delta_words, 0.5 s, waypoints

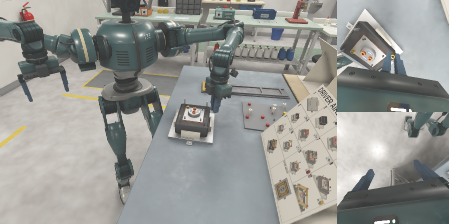R -425 369 671, 0 100 0, 79 0 61, 110. L 190 464 720, 0 100 -1, 39 0 -92, 10. Base. Camera 604, 0 56 83, 100 -1 0

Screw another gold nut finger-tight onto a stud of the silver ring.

R right 0 L left 45 down 15 away 10 ccw 7 close 10 B500500500
